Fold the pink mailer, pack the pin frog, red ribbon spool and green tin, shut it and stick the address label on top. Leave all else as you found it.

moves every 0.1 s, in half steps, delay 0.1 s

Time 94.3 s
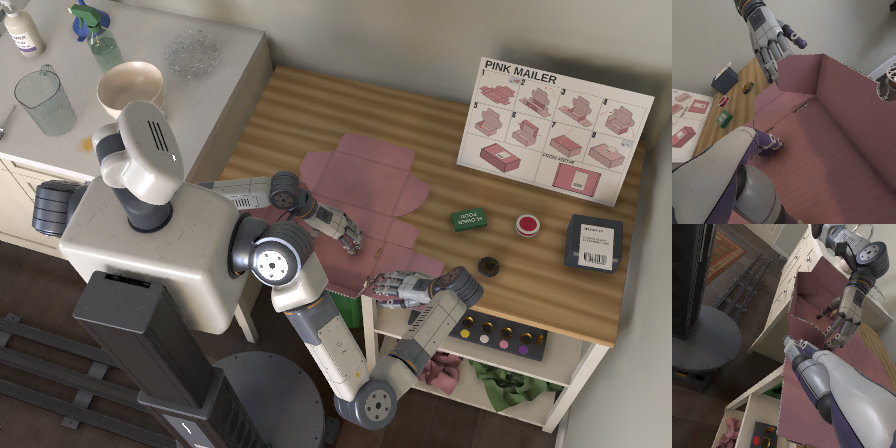C558 R519892432500600500414500551029t556604574i527644597m505653603r482645597l461618591e493842361 L472895478504600500405504531096t515514622i521396625m504394625r488393621l472395602e367850486

R475498553500466500500m498501498r501500501 Lt500494501m501498501
R472504547500464502500
R468508542500464502500e541494536 Lt500494501
R467514534500466500500e543484527 Lt500495501
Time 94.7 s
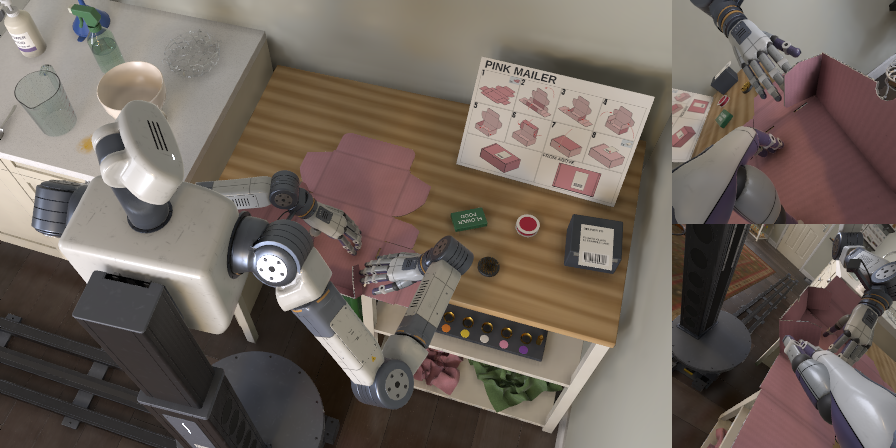C558 R514891442500600500405500531029t556604574i527644597m504653602r482645597l461621588e501843370 L472895478503600501405503531096t515513622i521396625m504393625r488393621l472395602e367850486

R464520524500468500500e530490524
R466524514500474502500i500501499m501501499 Lt500494502m500499502
R474524504500484502500m501500500
R507504494500506502500
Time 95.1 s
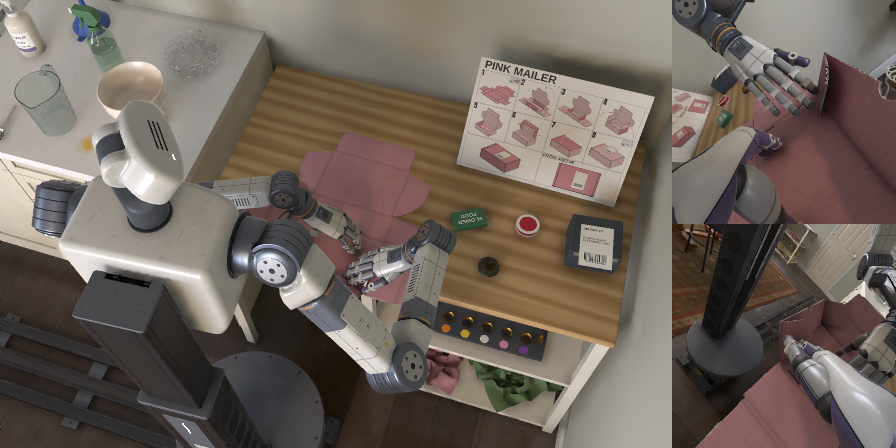C558 R505895449500600500400500504030t556604574i526644597m504654601r483645598l461621588e508841375 L472895478504600500405503531096t515513622i521396625m504394625r488393621l472395602e367850486

R540482487500524500500i501499501 Lt500494501
R562480484500530500500i501499500 Lt500495501
R568494485500524500500i501499500
R575508487500516500500 Lt500495501m500498500
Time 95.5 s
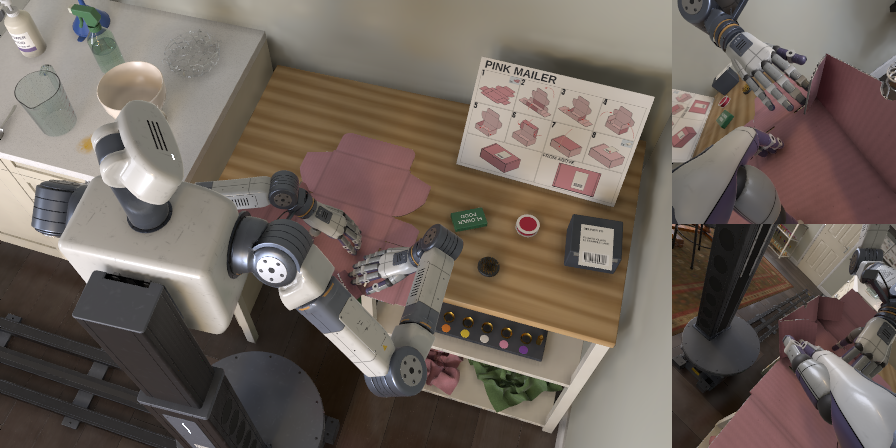C558 R511893446500600500401500516030t556604574i527644597m504653602r483645598l461621588e507840372 L472895478504600500405504531096t515513622i521396625m504394626r488393621l472395602e366850486

R579516488500512502500
R590506488501510506500
R590492490504510507500i499500501
R560490495501506506500
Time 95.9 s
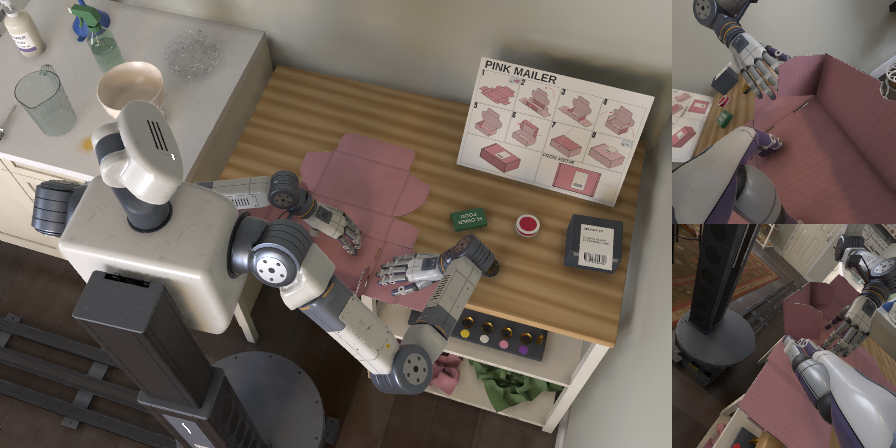C558 R527894443497600501404497526029t556604574i527643596m504653602r483645598l461621588e511837374 L472895478504600500405503531096t515513622i521396625m504393625r488393621l472395602e367850486

hold
hold
hold
R502504502500500500500
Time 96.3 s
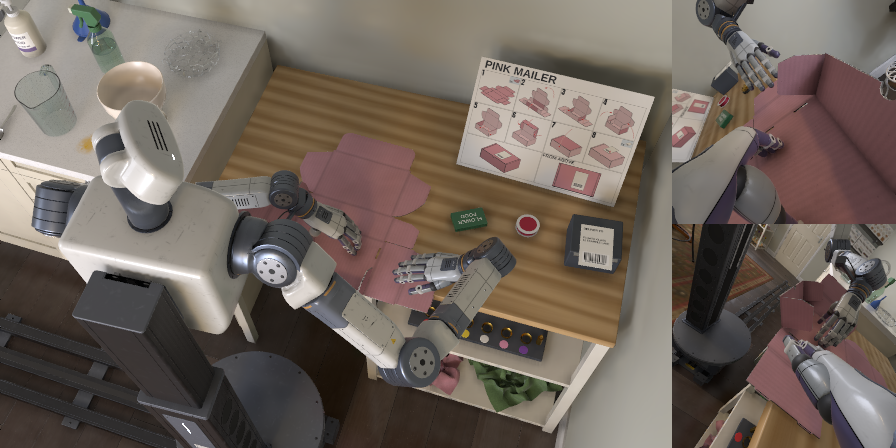C558 R535893442495600502404494529029t556604574i526643597m504653602r483645598l461621588e514836376 L472895478504600500405503531096t515513622i521396625m504393625r488393621l472395602e367850486

Lt500495501
R504502501
Lm500499500
hold
Rl500499500
Lm501499501
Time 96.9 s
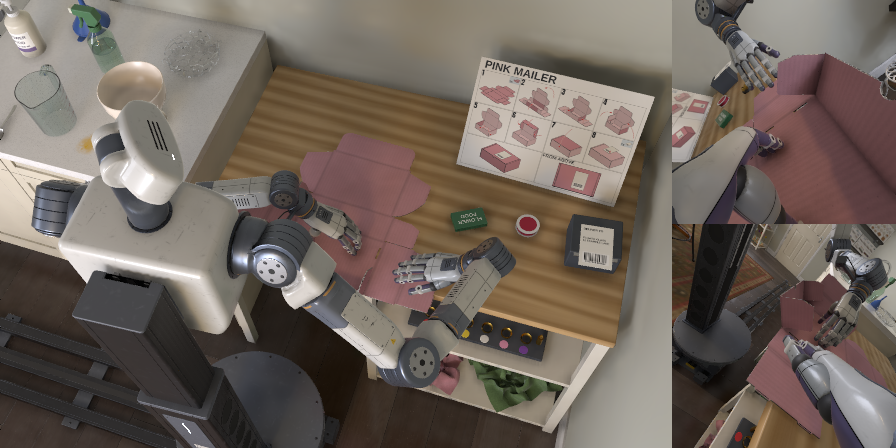C558 R535893442495600502404495529029t556604574i526643597m504653602r483645598l461621588e514836376 L472895478503600500405503531096t515513622i521396625m504393625r488393621l472395602e367850486

hold
Rl499504495
Lm501500501
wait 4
Lm500500502
Lt499495501
hold
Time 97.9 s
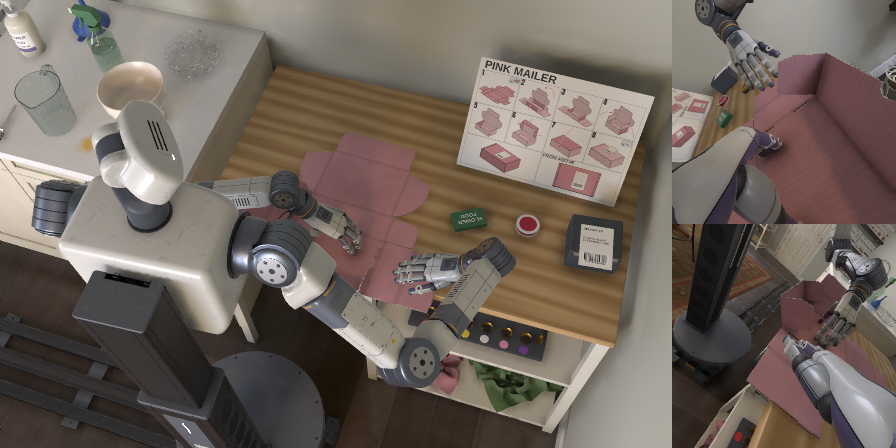C558 R535893442495600502404495529029t556604574i526643597m504653602r483645598l461620588e514836376 L472895478503600500405503531096t515513622i521396625m504393625r488393621l472395602e367850486

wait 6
Lm501500501
hold
hold
Lm501500500
hold
hold
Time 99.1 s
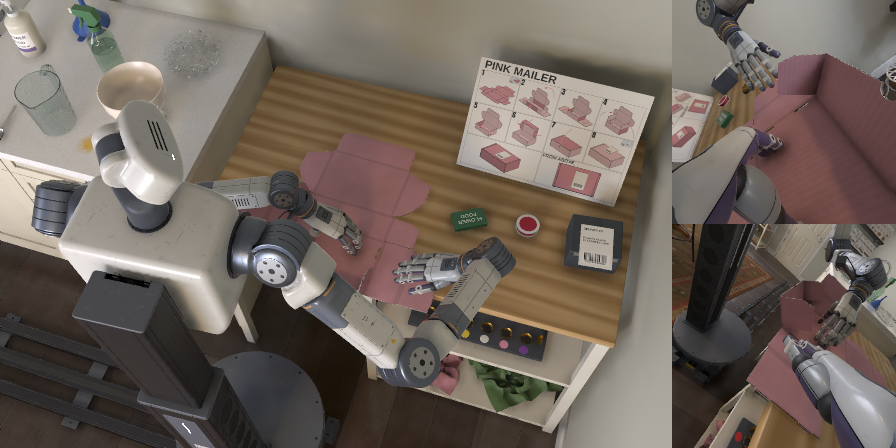C558 R535893442495600502404495529029t556604574i526643597m504653602r483645598l461621588e514836376 L472895478504600500405503531096t515513622i521396625m504393625r488393621l472395602e367850486

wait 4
Lm500501502
R505502505500502500500 L496522501
R524496517499514496500 L496508501499500504500
R542492532497526495500 L496494499499498504500
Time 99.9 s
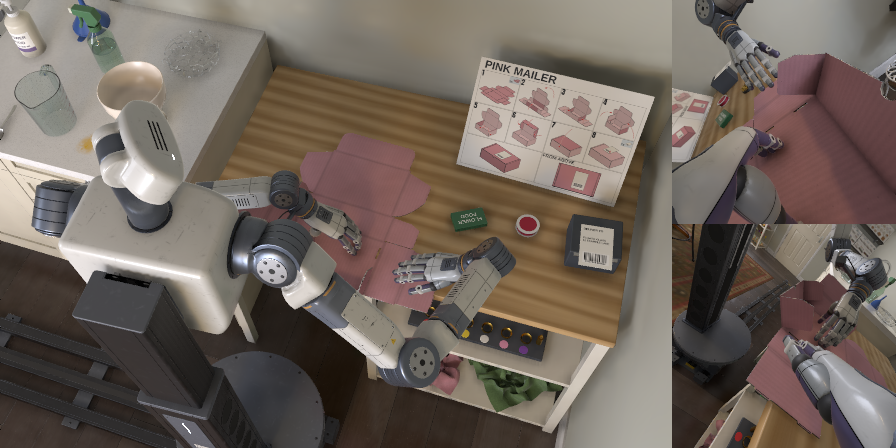C558 R535893442495600502404495529029t556604574i526643597m504653602r483645598l461621588e514836376 L472895478503600500405503531096t515513622i521396625m504393625r488393621l472395602e367850486

R544492539496528493500 L495484497498492502500m501502501
R533494538496522493500 L490480494498484502500t501501500
R522498534497516495500 L481488488500474502500t501503500m500500499
R516502533499512494500l500499500 L476496485500466500500
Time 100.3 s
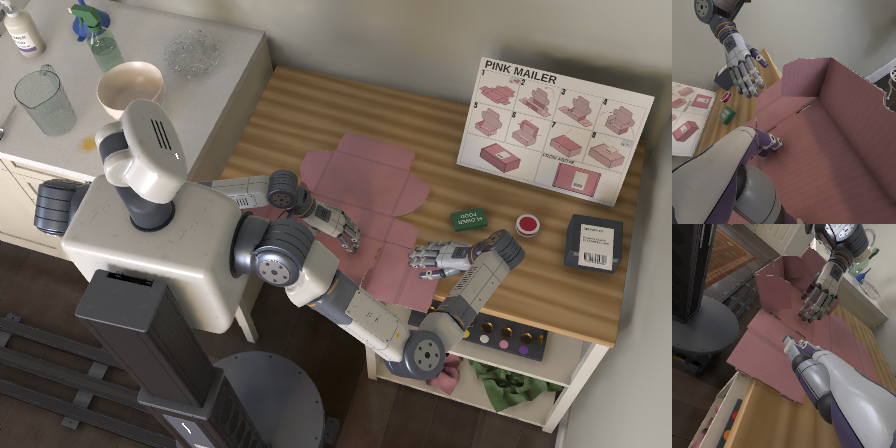C558 R543891450500600499411500546029t556604574i526643597m504653602r483645598l460621588e516836381 L470893477502600499403502525096t514509623i521396625m504394626r488393621l472395602e365851486

R516506533499508494500 L478500482500464500500t500502500
R514508534497506495500 L480500484500464500500
R514508534497508497500l499504495 L478502484500464502500
R514506534499508496500 L478502484500464502500
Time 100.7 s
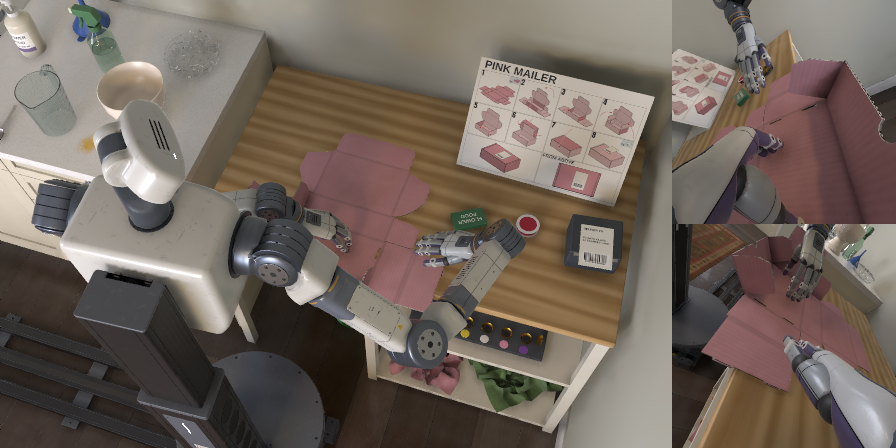C558 R546892456503600498415504552029t556604574i526643597m504653602r483645598l461618591e518837387 L466892474502600500400502502096t515512623i521396625m504394625r488393621l472395602e359856478

R514506534499508496500 L478502482500464500500
R511508532497506495500 L478502484502466500500
R508518529499504496500 L485510489502474500500
R505524521500504498500 L492516492502486500500
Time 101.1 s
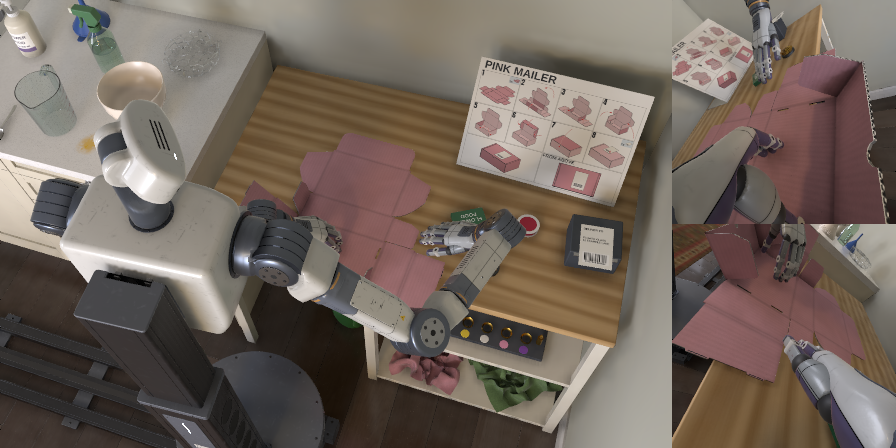C558 R550893464506600495418508557029t556604574i526643597m504653602r483645598l461620589e520837393 L461892470502600500404502472096t515512623i521396625m504394625r488393621l472395602e355861468

R501522514 L497514495508494498500
R502514508 L497508495517500494500
R498508502 L497504495521500491500
L496502493523500491500
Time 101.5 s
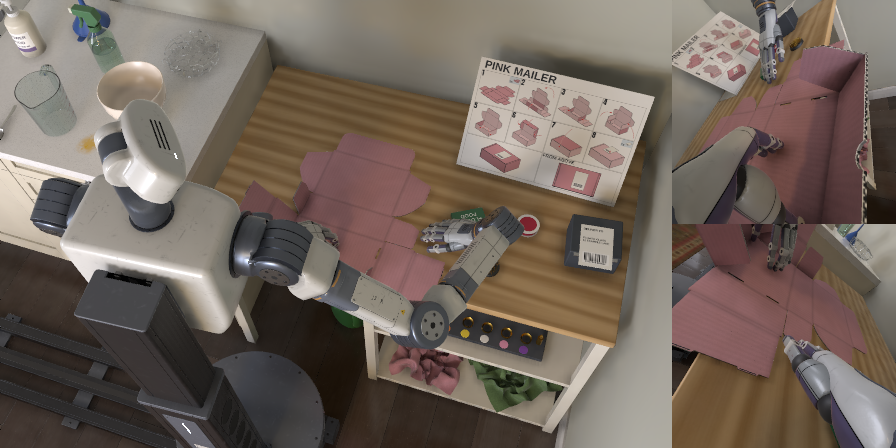C558 R551898468507600495419509559029t556604574i526643597m504653602r483645598l461620588e519838397 L459895469504600507406506466096t515512623i521396625m504394625r488393621l472395602e353863463

R496502501 L496502493523500491500
R495502503 L496504493523502491500t501500500
R485502507 L497506497517500494500
R474500510 L498506498509500496500
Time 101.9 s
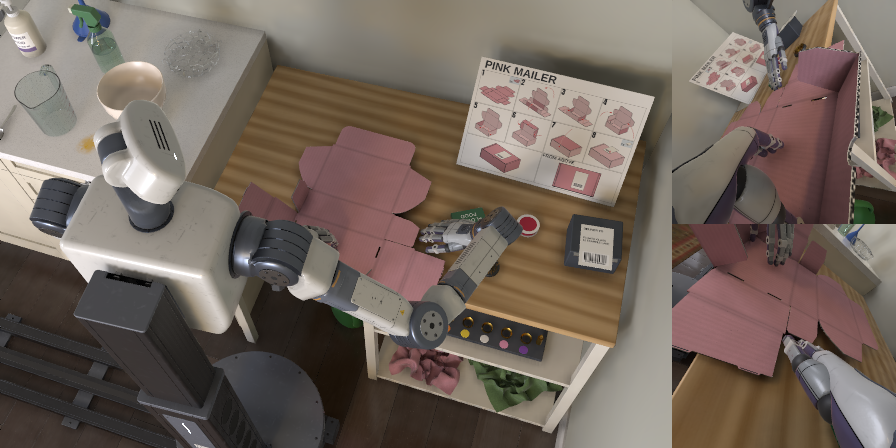C558 R550898468507600495419509559029t556604574i526643597m504653602r483645598l460621588e519839397 L459894468510597523407517468096t514512623i521396625m504394625r488393621l472395602e350864459

R468500513 L500506500502500500500
R472500512 L501506504494500501500t502500500
R481500508 L502508508485500505500
R491498504i501501498 L502508508477500509500
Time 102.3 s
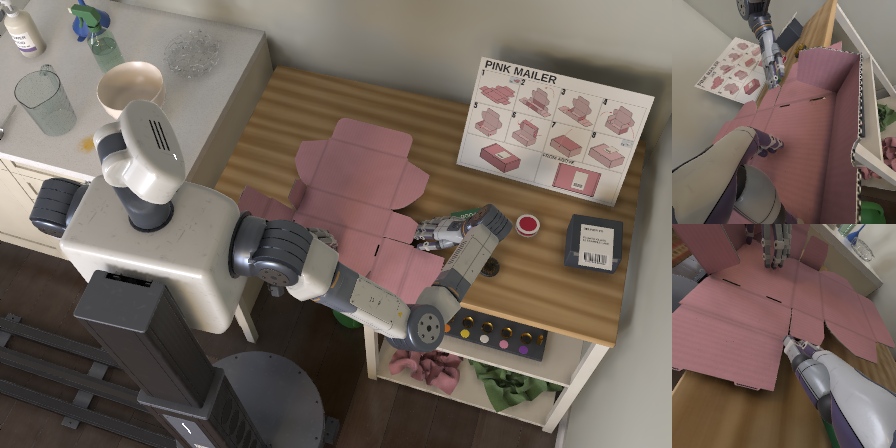C558 R544898470507600495419509559029t556604574i526643598m504653602r483645598l460621588e517840396 L459895468511596525407519468096t514514622i521396625m504394625r488393621l472395602e350864458

Ri502501498 L502510508475500510500t501498501
R498496500 L502512508474500510500
L502514508474500512500t501497500
L502516508475500510500t502497500
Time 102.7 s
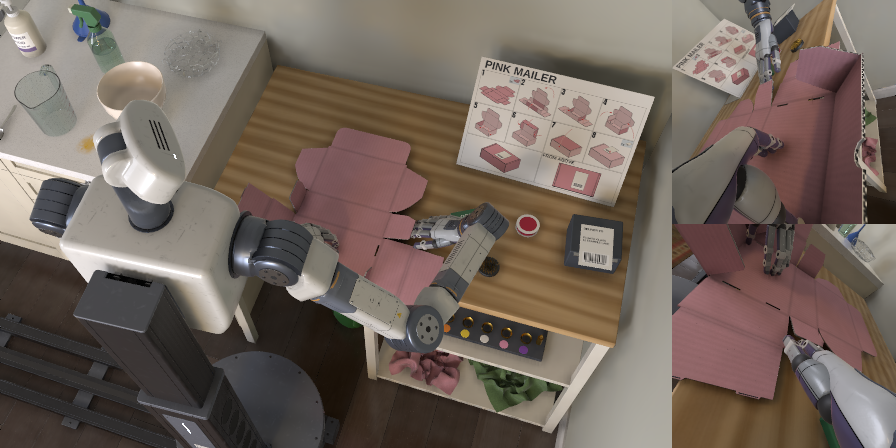C558 R543898471507600495419509559029t556604574i527643597m504653602r483645598l460621588e517841396 L460895469504600508406507466096t515514622i521396625m504394625r488393621l472395602e353863462

R500498502 L501516504483500506500t502496501
Lt500499501m500498501
hold
Ri500501499 Lt499501500
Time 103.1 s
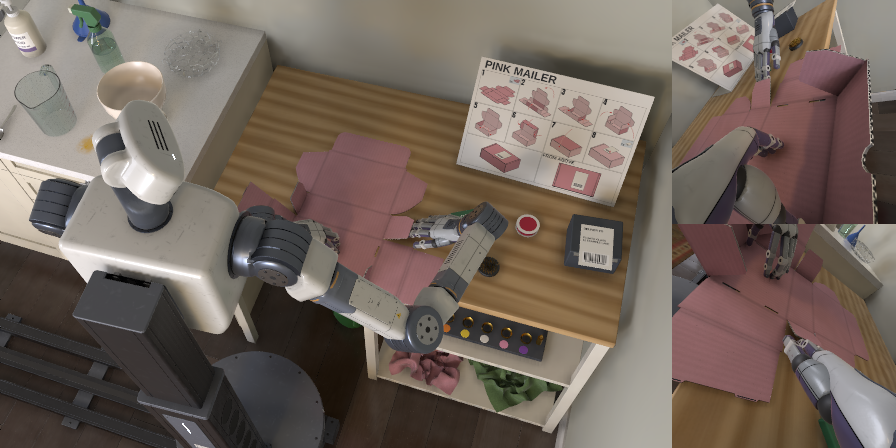C558 R542897471507600495419509559029t556604574i527643597m504653602r483645598l460621588e517841396 L460895470502600497406501465096t516511623i521396625m504395624r488393621l472395602e355862464

Lm501497502
Lt499502500
R502502502i500501499 Lm501496502
R503504503 L498520500
hold
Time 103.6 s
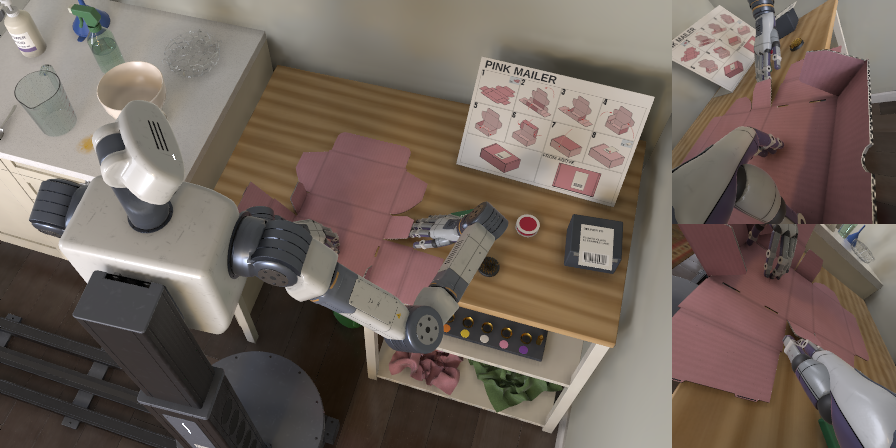C558 R542897471507600495419509559029t556604574i527643597m504653602r483645598l460621588e517841396 L460895470503600498406502465096t515513623i521396625m504395625r488393621l472395602e354863464

L498520500496502509500t500499501m501495501
R502502502 Lm501495500
Ri499501500l500499500
R499498504503498505500 Lm501494500
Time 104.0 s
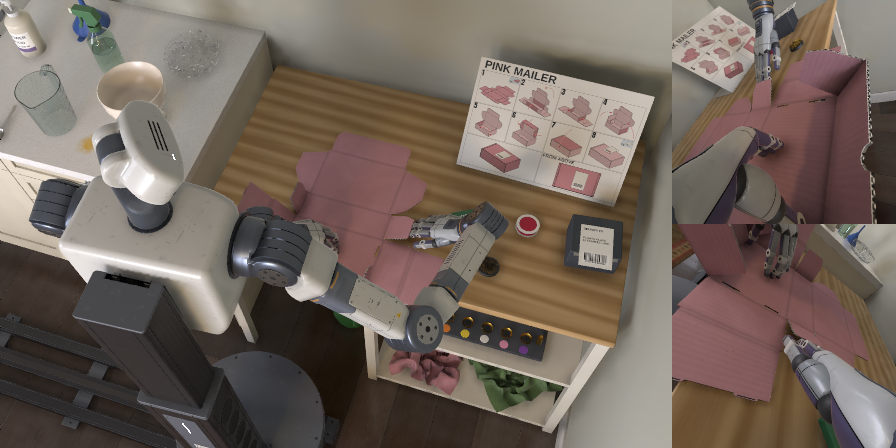C558 R542897471507600495419509559030t556604574i527644597m504653602r483645598l460621588e517841396 L460895470503600498406502466096t515512623i521396625m504395626r488393621l472395602e354863464

R494492510509494514500
R485484516512492518500i500499501l499504495
R470474521509492514500
R459472528506492509500
